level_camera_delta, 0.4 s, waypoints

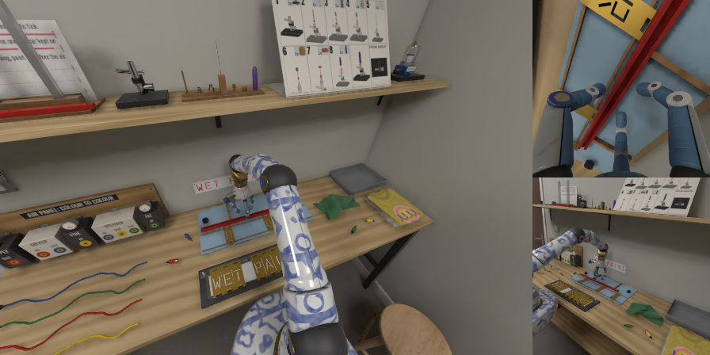R -101 673 585, 7 98 -17, -34 19 92, 51, tips 0 -34 147, 29 17 147, -29 17 147. Base. Camera 1577, 0 62 78, 100 0 0

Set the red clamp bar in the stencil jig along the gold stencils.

R502527500504499502501t500500500i500500500m500501500 B500500500
